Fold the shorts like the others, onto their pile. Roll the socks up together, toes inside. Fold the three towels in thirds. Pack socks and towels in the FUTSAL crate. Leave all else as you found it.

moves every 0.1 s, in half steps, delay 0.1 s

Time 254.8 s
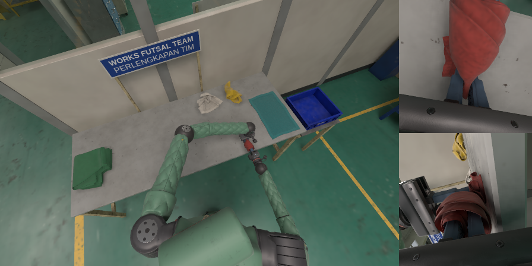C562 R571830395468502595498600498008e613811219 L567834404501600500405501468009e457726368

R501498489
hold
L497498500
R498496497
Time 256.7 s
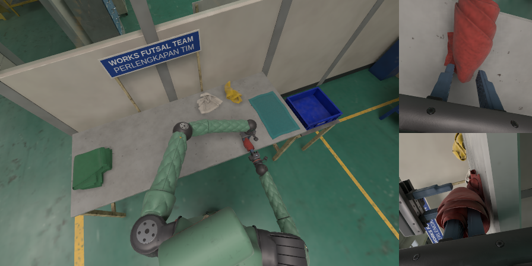C562 R571830393468502595498600498008e613810218 L567822404500600500405500468036e454718370

L514458453493500498500e506494501
L518474442492500496500e509504498
L520488435490500497500e513514494
R499498498 L522496434490500497500e518520493
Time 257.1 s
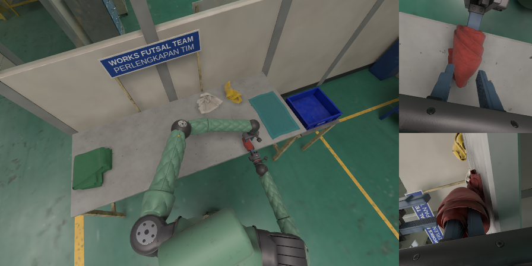C562 R571831393468502595498600498008e613810218 L571816393502600494405500468036e454716370

L520504435493500498500e519522492
L518512439496500498500e519522492
L514518453
L509520470
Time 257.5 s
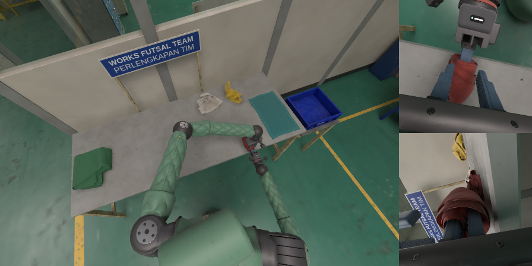C562 R571831393468502595498600498008e613811218 L575819381503600491405500469036e456719370

L502510486
L499502496
hold
hold
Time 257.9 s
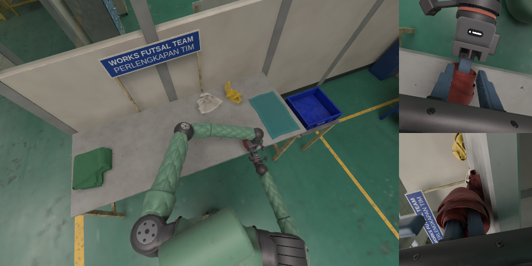C562 R571831393468502595498600498008e613811218 L576821379503599490405500468036e457721369

hold
L498500497
L498506497
L499508496
L499508496
L498508497
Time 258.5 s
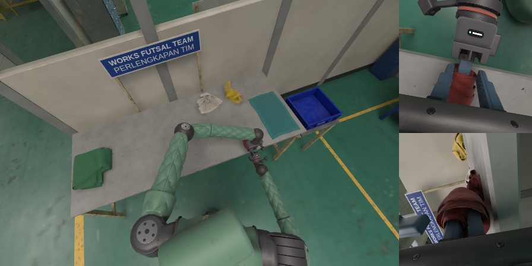C562 R571831393468502595498600498008e613811218 L576822379503599490405500469036e457722369

L498510497
L498510497
L499508496
L499508496
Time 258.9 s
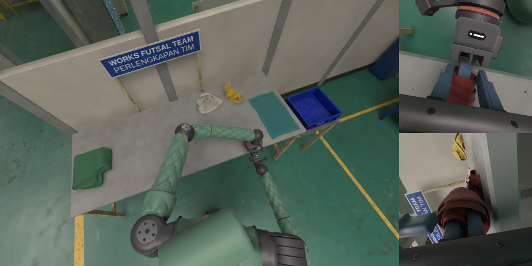C562 R571831393468502595498600498008e613811218 L576825379503599490405500468036e457724368

L499508496
L498508497
L498508497
L498508497
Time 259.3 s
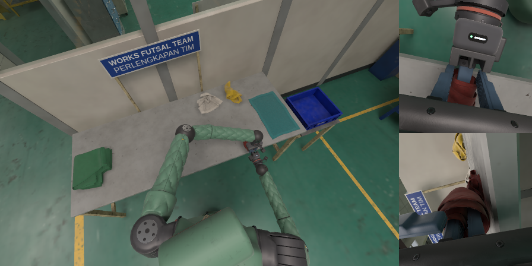C562 R571831393468502595498600498008e613811218 L576827378503599490405500469036e458725368

L498508497
L498508497
L498508497499500498500
L498508497
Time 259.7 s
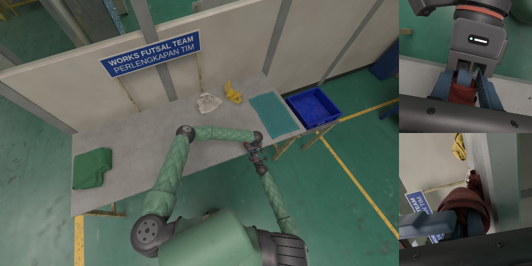C562 R571831393468502595498600498008e613811218 L576830378503599490405500469036e458727367

L498510497e513510494
L499510496
L500506497
L499508496
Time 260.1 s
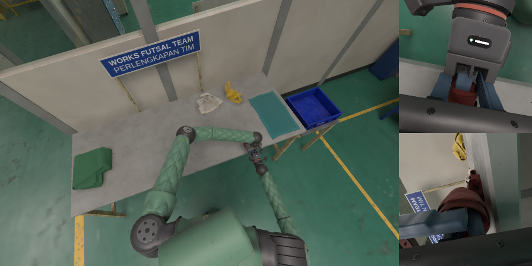C562 R571831393468502595498600498008e613811218 L576833378503599490405500468036e459728367

L499508496
L499508496
L499506498
L499508498
